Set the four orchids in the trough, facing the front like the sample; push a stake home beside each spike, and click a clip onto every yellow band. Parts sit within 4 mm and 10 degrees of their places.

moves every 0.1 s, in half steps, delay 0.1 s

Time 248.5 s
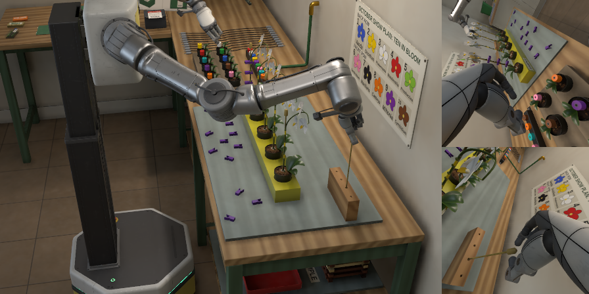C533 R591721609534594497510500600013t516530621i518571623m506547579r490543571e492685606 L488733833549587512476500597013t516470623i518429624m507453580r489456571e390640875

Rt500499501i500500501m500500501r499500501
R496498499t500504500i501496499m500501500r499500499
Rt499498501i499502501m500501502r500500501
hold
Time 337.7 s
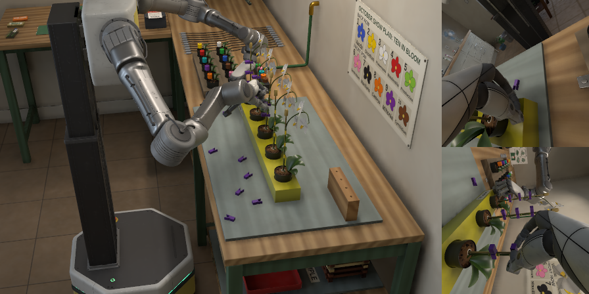C533 R533740700567569526484480597000t518542621i519566623m507549567r489547560e459709589 L513773779514598485578499563000t519454620i520445621m507451567r489453560e461702849

R500504500t504522490i504478489e495510503 Lt503473486
R487504497t504525488i503476487 Lt503473487
R476504496t504526487i502474486 Lt503473487
R470502498t505527486i505476486 Lt503473487
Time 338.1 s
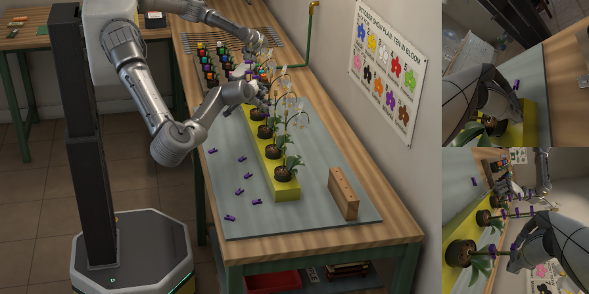C533 R532740700568569526484480597000t518542621i519565623m507548568r489547560e458710589 L513773779514598485578499563000t519454620i520445621m507451567r489453560e461702849

R479500499t505527486 Lt503473487
Lt503473487
Lt503473487
Lt503473487
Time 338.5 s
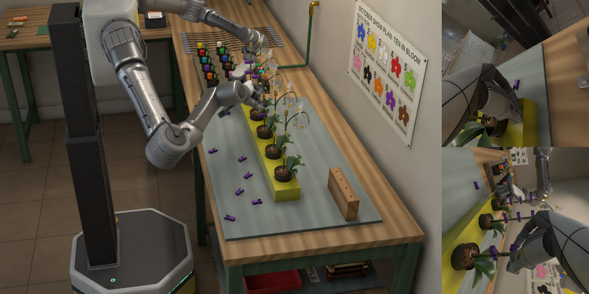C533 R529740699568569525484480597000t518542622i519565623m507548568r489547560e455711588 L513773779514598485578499563000t519454620i520445621m507451567r489453560e461702849

Rt504522489i503480490 Lt503473487
Rt501509497i501492497 Lt503473487
R496500501t500499500i499500500 Lt503473487
Lt503473487
Rt500499500i500500499 Lt503473487
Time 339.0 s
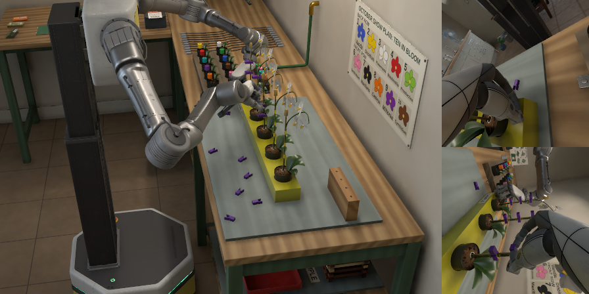C533 R528740699567569525484480597000t518541622i519566624m507548568r489547560e455711588 L513773779514598485578499563000t519454620i520445621m507451567r489453560e461702849

Rt500499500i500500499 Lt503473487
Rt500498499i500502499 Lt503473487
Rt499492500i499506500m500499503r500499503 Lt503473487
Rt499490500i499507500m500499506r500497506 Lt503473487
Rt499493500i499504500m500500506r500497507 Lt503473487
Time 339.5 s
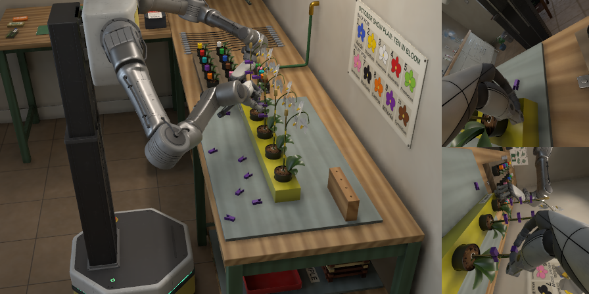C533 R528740699567569525484480597005t518537621i519569623m507548568r489547561e455711588 L513773779514598485578499563000t519454620i520445621m507451567r489453560e461702849

R499498502t499497500i499500500m500500507r500498507 Lt503473487
R483492498i500498500m500500506r500499505 Lt503473487
R464488497498500499500m500499505 Lt503473487
R451492509496502499500m500500503r500500502 Lt503473487
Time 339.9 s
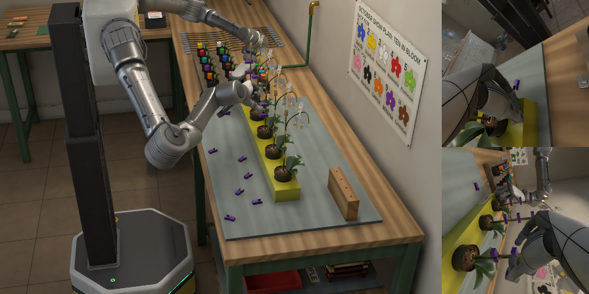C533 R527740699567569526484480597013t516530622i518572623m507547577r489544569e454711587 L513773779514598485578499563000t519454620i520445621m507451567r489453560e461702849

R449498526494502500500 Lt503473487
R452506544494502500500 Lt503473487
R453516558492502502500e516556545 Lt503473487
R449528580490504503500e542556563 Lt503473487
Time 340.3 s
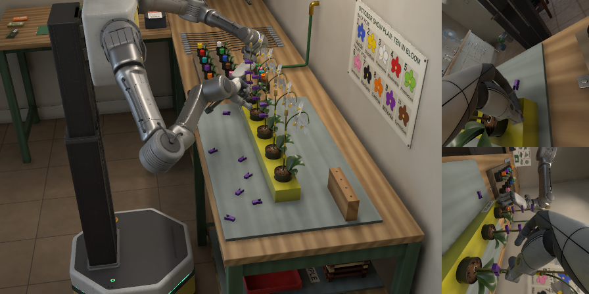C533 R517739703568570522485484598013t516530622i518572623m507547580r489544571e450718590 L513773779514598485578499563000t519454620i520445621m507451567r489453560e461702849

R444538600488504503500e547576591 Lt503473486
R440546611488502503500 Lt503473487
R439552611488502501500 Lt503473487
R439562607487502499500 Lt503473487
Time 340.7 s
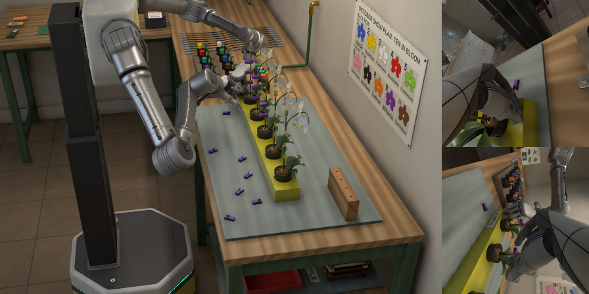C533 R506747721567572515488491599013t516530622i518572623m507547580r489544571e457734609 L513773779514598485578499563000t519454620i520445621m507451567r489453560e461702849

R443570604487504499500 Lt503473487
R461578601491504496500 Lt503473487
R480582603495506495500 Lt503473487
R497578598499506496500 Lt503473487
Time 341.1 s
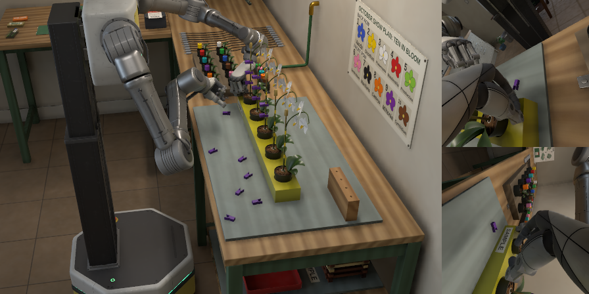C533 R494764745569572506492500600013t516530622i518572623m507547580r489544571e451754640 L513773779514598484578499563000t519454620i520445621m507451567r489453560e461702849

R508568591501504498500 Lt503473487
R512554569501504498500 Lt503473487
R510542545 Lt503473486
R506526521 Lt503473487
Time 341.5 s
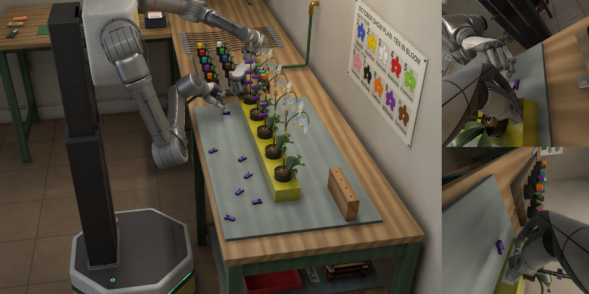C533 R495775761571570503495501600013t516530622i518572623m507547580r489544571e448758653 L513773779514598484578499563000t519454620i520445621m507451567r489453560e461702849

Lt503473487
Lt503473487
Lt503473487
Lt503473487
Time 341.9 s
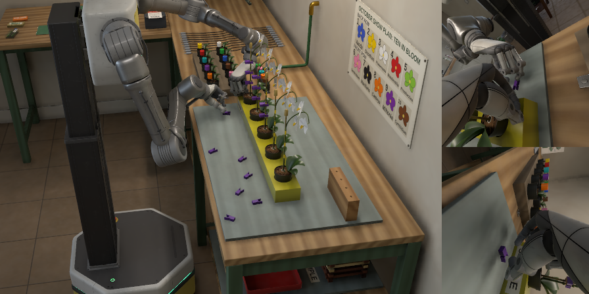C533 R496779764571570503496501600013t516530622i518572623m507547580r489544571e448759656 L513773779514598484578499563000t519454620i520445621m507451567r489453560e461702849

Lt503473487
Lt503473487
R501500498 Lt503473487
Lt503473487
Lt503473487
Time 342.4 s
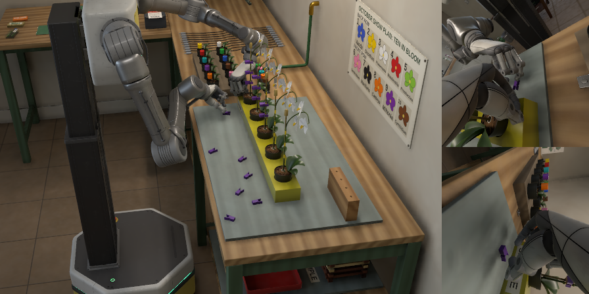C533 R496779764571570503495500600013t516530622i518572623m507547580r489544571e448759655 L513773779514598484578499563000t519454620i520445621m507451567r489453560e461702849

Lt503473487
Lt503473487
R499502498500502500500 Lt503473487
R499510496501504502500 Lt503473487
R499520496501504502500 Lt503473487
R499524498500504500500 Lt503473487
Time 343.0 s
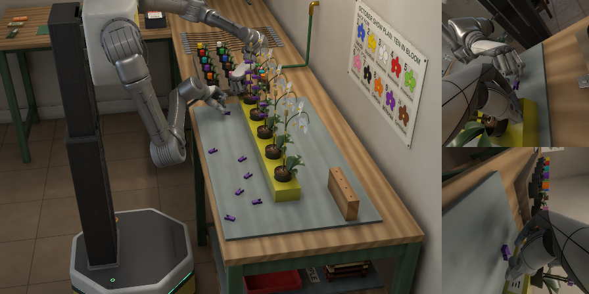C533 R496780763571571502497500600013t516530622i518572623m507547580r489544571e447759655 L513773779514598484578499563000t519454620i520445621m507451567r489453560e461702849

R499522498500504500500 Lt503473487
R499516498 Lt503473487
R501510498 Lt503473487
R502504499 Lt503473487
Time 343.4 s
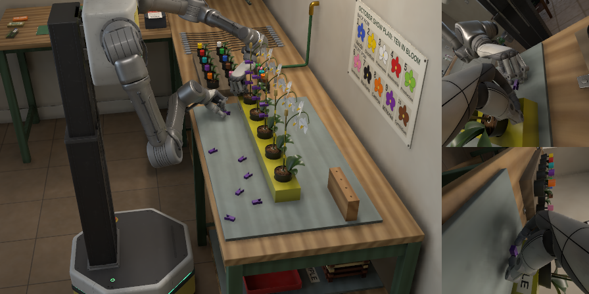C533 R496784763571571501499500600013t516530622i518572623m507547580r489544571e444760655 L513773779514598484578499563000t519454620i520445621m507451567r489453560e461702849

Lt503473487
Ri500500501 Lt503473487
Lt503473487
Rt500502501i500498501 Lt503473487
Rt501504501i501496501 Lt503473487
Rt501504500 Lt503473487
Rt501506500i501495500 Lt503473487
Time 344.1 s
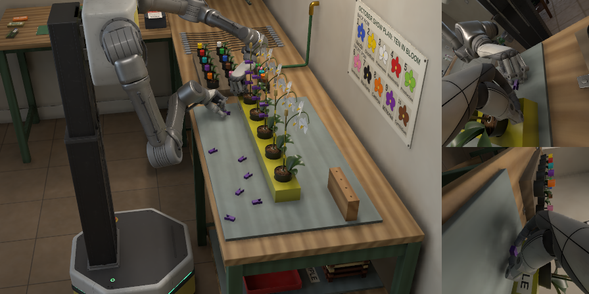C533 R496784763571571501499500600010t517533623i518570624m507547580r489544571e444760655 L513773779514598484578499563000t519454620i520445621m507451567r489453560e461702849

Rt501506500i501494500 Lt503473487
Lt503473487
Rt501505500i501494499 Lt503473487
Rt501505500i501493499 Lt503473487
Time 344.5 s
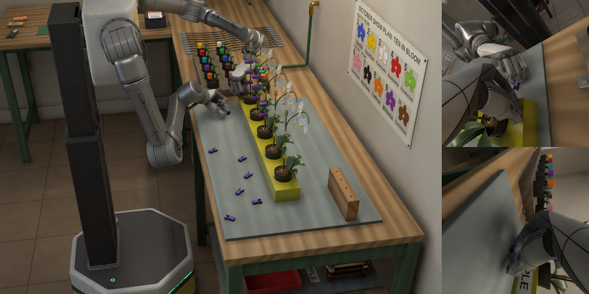C533 R496784764571571501499499600003t518539623i518568625m507547580r489544571e444760655 L513773779514598484578499563000t519454620i520445621m507451567r489453560e461702849

Rt501505500 Lt503473487
Rt500504498i501494497 Lt503473487
Rt501515493i503484491m500500497r500500498 Lt503473487
Rt503524487i505475484r500500497 Lt503473487
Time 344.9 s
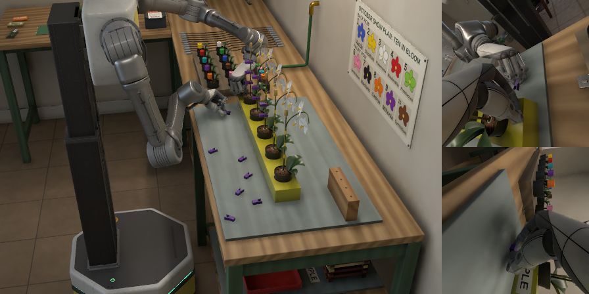C533 R496784763571571501499500600000t518542622i518567624m507547580r489544571e444760655 L513773779514598484578499563000t519454620i520445621m507451567r489453560e461702849

R499496498t503527486i506473484m500500496r500500497 Lt503473487
R499482498t503527486m500500497r500500497 Lt503473487
R501464489500498500500t503525487i504477487m500500497r500500497 Lt503473487
R503454472503496497500t502521490i503482491m500500497r500500497 Lt503473487
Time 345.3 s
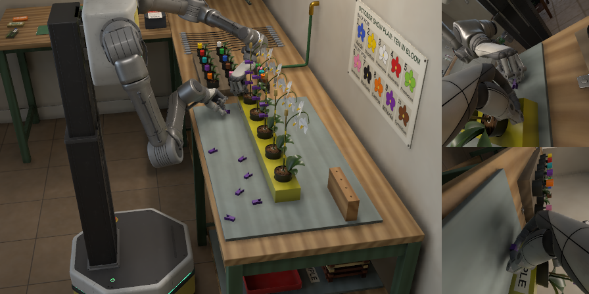C533 R496782763571571501499500600000t518542622i519565622m507547575r489544567e444760655 L513773779514598484578499563000t519454620i520445621m507451567r489453560e461702849

R505450447505492497500t501515494i502487495m500500497r500500497 Lt503473487
R509444417507488494500t501514494i502488495m500500497r500501497e529470397 Lt503473487
R516438396509484494500t502517493i503485493m500500497r500501497 Lt503473487
R526438388509484494500t502520491i504482491m500500497r500501497 Lt503473487
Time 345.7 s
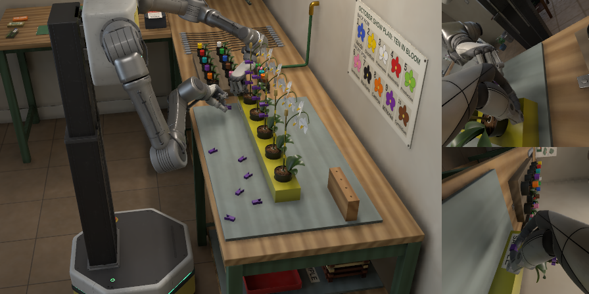C533 R498769747573568510490495599000t518542622i519565623m507547571r489545563e450753635 L513773779514598484578499563000t519454620i520445621m507451567r489453560e461702849

R537438391507486494500t502522489i504479489m500500497r500501498 Lt503473487
R550436400503488497500t503525487i503477486m500501498 Lt503473487
R560430406500492500500t503527485i500475484r500502499 Lt503473487
R561424411496498501500t504527485i504475485m500501499 Lt503473486
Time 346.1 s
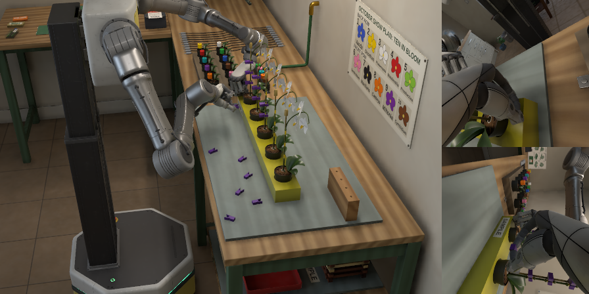C533 R506757728573566519482492598000t518542622i519565623m507548568r489546561e455740615 L513773779514598484578499563000t519454620i520445621m507451567r489453560e461702849

R557418417493502504500t503523488i504479488 Lt503473487
R551414418491502504500t502518492i503484492m500501498r499501498 Lt503473487
R544418422491504504500t502513495i502489496r499500499 Lt503473487
R536428433493504504500t502513495i501489495 Lt503473487
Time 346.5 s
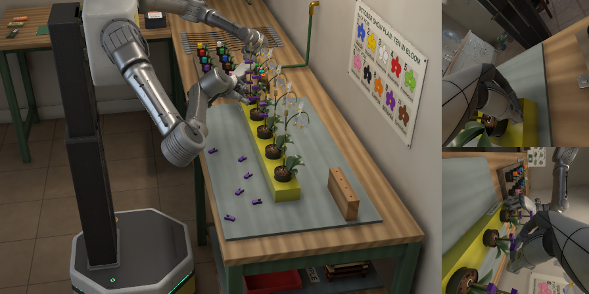C533 R519738708571569515483497598000t518542622i519565623m507549566r489547559e466708593 L513773779514598485578499563000t519454620i520445621m507451567r489453560e461702849

R530444449495504503500t502513494m500500501 Lt503473487
R528460464495502503500t502513494 Lt503473487
R519476478t502513494r501500501 Lt503473487
R510488491 Lt503473487
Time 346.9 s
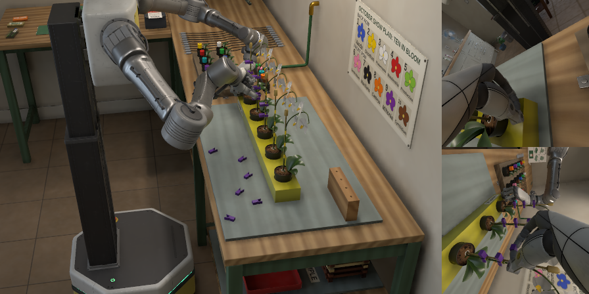C533 R524730699570571511484500599000t518542622i519566624m507549567r488547559e467694587 L513773779514598485578499563000t519454620i520445621m507451567r489453560e461702849

Lt503473487
Lt503473487
Lt503473487
Lt503473487
Lt503473487
R497500505 Lt503473487
Lt503473487
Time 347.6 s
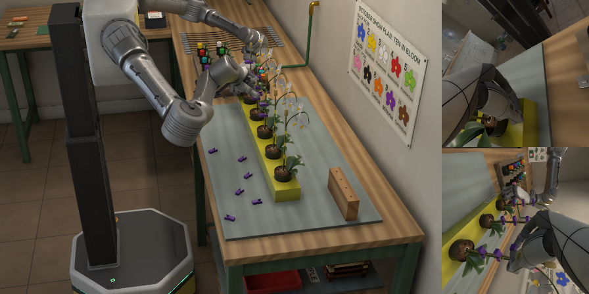C533 R524729699570571511484500599000t518542622i519566624m507549567r489547560e468691587 L513773779514598485578499563000t519454620i520445621m507451567r489453560e461702849

R499500504 Lt503473487
Lt503473487
Lt503473487
R501500502 Lt503473487
R506500500500492500500 Lt503473487
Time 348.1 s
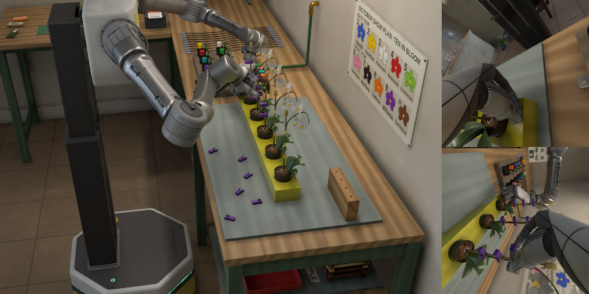C533 R524729699570571511484500599000t518542622i519566624m507549567r489547560e468692587 L513773779514598485578499563000t519454620i520445621m507451567r489453560e461702849

R514498498500484500500 Lt503473487
R522498498501486502500 Lt503473487
R525498502502492501500 Lt503473487
R524498504 Lt503473487
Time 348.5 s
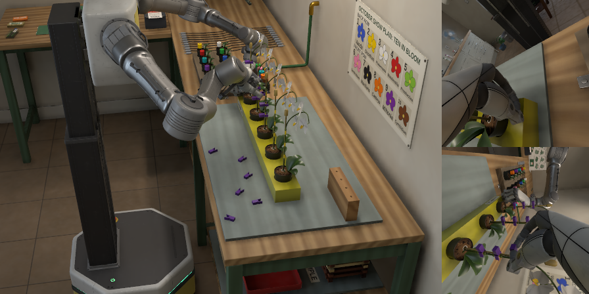C533 R528729699568571517476500597000t518542622i519566624m507549567r489547560e469686586 L513773779514598485578499563000t519454620i520445621m507451567r489453560e461702849

R520500507 Lt503473487
R520502507 Lt503473487
R520502505 Lt503473487
R520502505t502515493i503485493 Lt503473487
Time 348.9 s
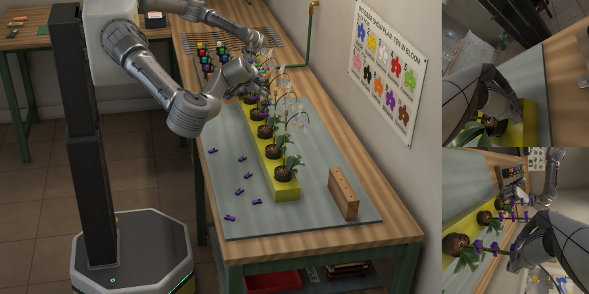C533 R532729700568571518475499597000t518542622i519566623m507549567r489547560e471685587 L513773779514598485578499563000t519454620i520445621m507451567r489453560e461702849

R520504505t502518492i503483492 Lt503473487
R516504504t502520490i503480490 Lt503473487
Rt503523490i504478489 Lt503473486
R498504499t503525488i502475487 Lt503473486
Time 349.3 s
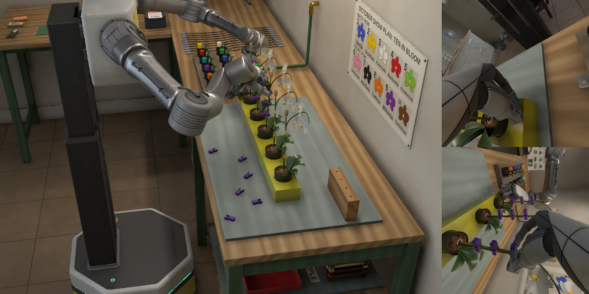C533 R534729700568571518475498597000t519543620i525566624m507549567r489547560e473684588 L513773779514598485578499563000t519454620i520445621m507451567r489453560e461702849

R481502497t503526488i499474485 Lt503473486
R470502496t504526487 Lt503473487
R464500495t504527486 Lt503473487
R474498496t504527486 Lt503473487
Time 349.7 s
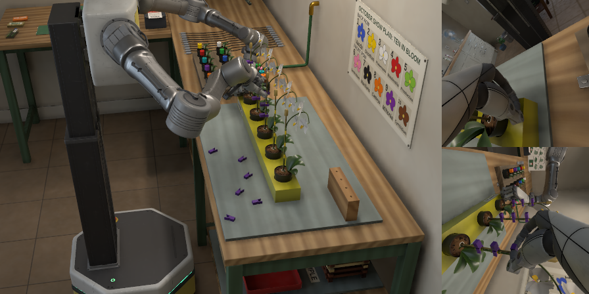C533 R529729699568571518476499597000t518543621i519565624m507549567r489547560e470685586 L513773779514598485578499563000t519454620i520445621m507451567r489453560e461702849

R488498501t504527486 Lt503473487
Rt504527486 Lt503473487
Rt504527486 Lt503473487
Rt504527486 Lt503473487
Rt504527486 Lt503473487
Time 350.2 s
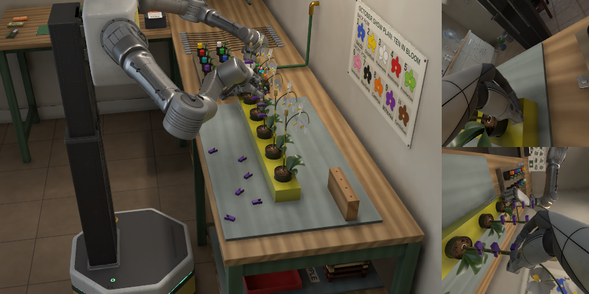C533 R528729699568571518476499597000t518543621i519565624m507549567r489547560e469685586 L513773779514598485578499563000t519454620i520445621m507451567r489453560e461702849

Rt504527486 Lt503473487
R497498503t504527486 Lt503473487
Rt504527486 Lt503473487
Rt504527486 Lt503473487
Rt504527486 Lt503473487
Rt504527486 Lt503473487
Rt502516493i502485493 Lt503473487
Rt500501500i500498500 Lt503473487
Rt500499500i501500500 Lt503473487
Ri501500500 Lt503473487
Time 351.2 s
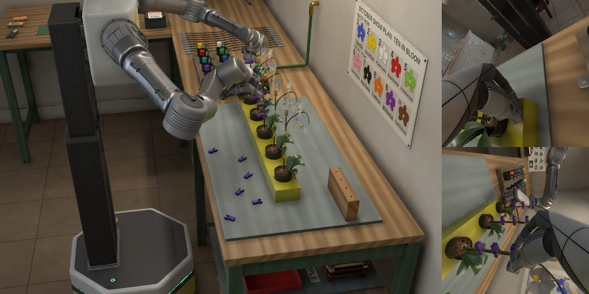C533 R528729699568571518475499597000t518542622i518566624m507549567r489547560e469685586 L513773779514598485578499563000t519454620i520445621m507451567r489453560e461702849

R499498502t500500499i500500499 Lt503473487
Rt500499500i500500499 Lt503473487
Rt499496500i499504499 Lt503473487
Rt498489500i499507499m500499505r500498505 Lt503473487
Rm500499506r500497507 Lt503473487
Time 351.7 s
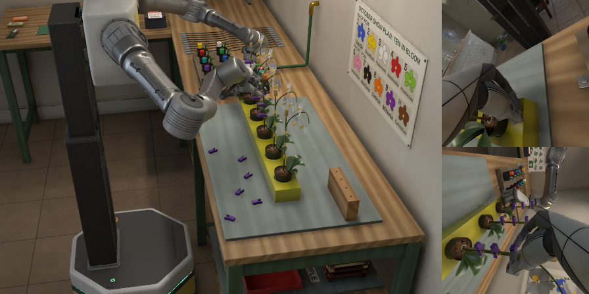C533 R527729699568571518475499597003t518539622i519568624m507549567r489547560e469685586 L513773779514598485578499563000t519454620i520445621m507451567r489453560e461702849

Rt499494500i499502500m500500506r500497507 Lt503473487
Ri500498500m500500506r500499506 Lt503473487
Rm500499506 Lt503473487
R494498500r500500503 Lt503473487
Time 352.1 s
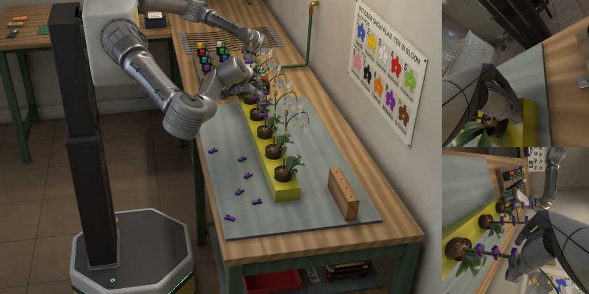C533 R527729699568571518475499597014t516530622i517573624m507548575r489544568e469685586 L513773779514598485578499563000t519454620i520445621m507451567r489453560e461702849

R481494499m500499503 Lt503473487
R473492499e495484495 Lt503473487
R473492499e500462494 Lt503473487
R472494497e507432494 Lt503473487
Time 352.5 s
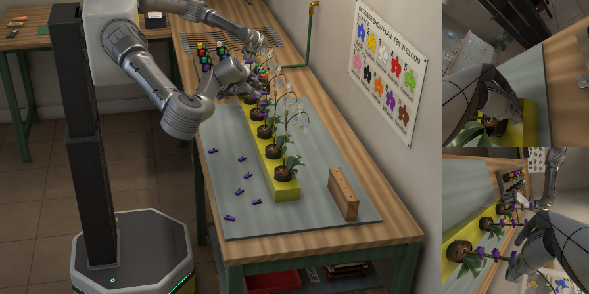C533 R524728698568571518476499597013t516530622i518572624m507547580r489544571e467684585 L513773779514598485578499563000t519454620i520445621m507451567r489453560e461702849

R464498495500496500500e509404496 Lt503473487
R450510491e505412495 Lt503473487
R438526485499496498500e492448494 Lt503473487
R429548482499496498500e482492488 Lt503473487
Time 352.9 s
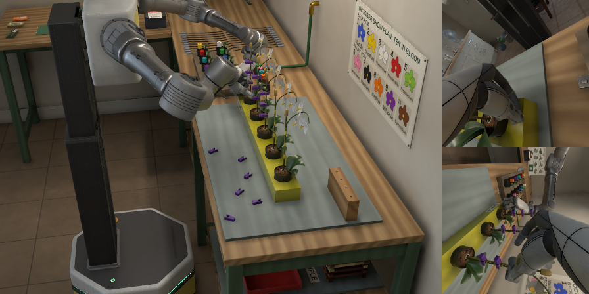C533 R517728697569570519474499597013t516530622i518572624m507547580r489544571e468668583 L513773779514598485578499563000t519454620i520445621m507451567r489453560e461702849

R422568479499494498500e467534484 Lt503473487
R420586480501490496500e456564481 Lt503473487
R423598481500482494500e442580478 Lt503473487
R430606486500472494500e440584483 Lt503473487
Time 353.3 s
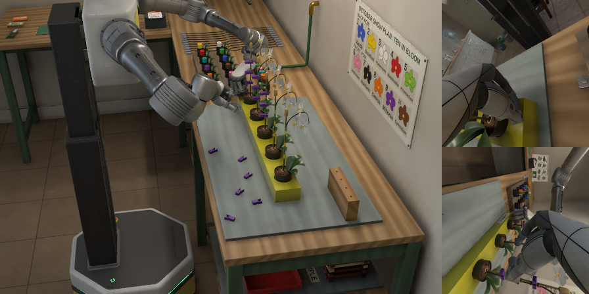C533 R501741693570568522471500596013t516530622i518572624m507547580r489544571e461673580 L513773779514598485578499563000t519454620i520445621m507451567r489453560e461702849

R438610492499464498500 Lt503473487
R448608497497462503500 Lt503473486
R459600503496462509500 Lt503473487
R472584505494468510500 Lt503473487
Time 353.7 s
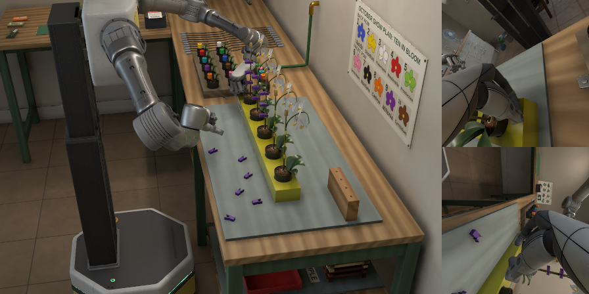C533 R487763691565567537449501586013t516530622i518572624m507547580r489544571e450690578 L513773779514598485578499563000t519454620i520445621m507451567r489453560e461702849

R485564504496480507500 Lt503473487
R493542504497490505500 Lt503473487
Lt503473487
Lt503473487
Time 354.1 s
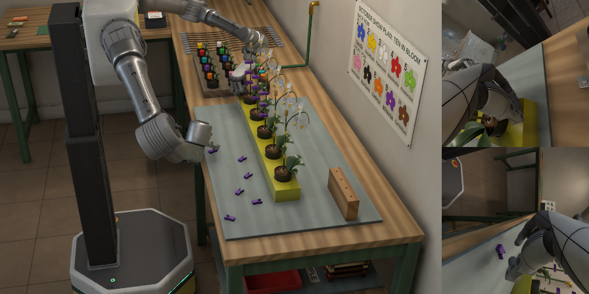C533 R483778692555570546436500577013t516530622i518572624m507547580r489544571e451698581 L513773779514598485578499563000t519454620i520445621m507451567r489453560e461702849

Lt503473487
Lt503473487
Lt503473487
Lt503473487
R502500501 Lt503473487
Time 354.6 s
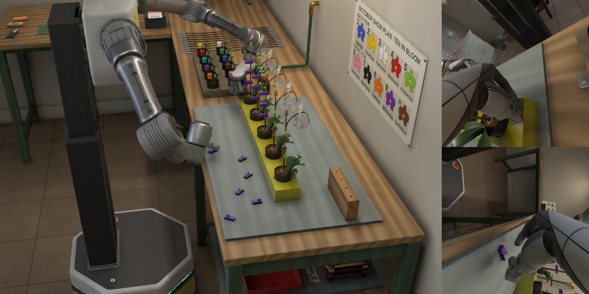C533 R483778692554571545436500577013t516530622i518572624m507547580r489544571e451698581 L513773779514598485578499563000t519454620i520445621m507451567r489453560e461702849

Lt503473487
Lt503473487
Lt503473487
Lt503473487
Lt503473487
R498508501 Lt503473487
R500520500500498500500 Lt503473487
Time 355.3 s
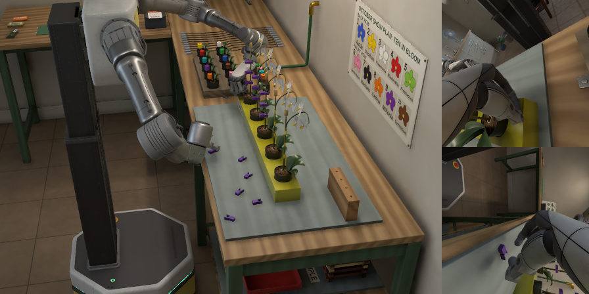C533 R483778692554571545436500577013t516530622i518572624m507547580r489544571e452698581 L513773779514598485578499563000t519454620i520445621m507451567r489453560e461702849

R500526500 Lt503473487
R500528500499498498500 Lt503473487
R500520500 Lt503473487
R499514502 Lt503473487
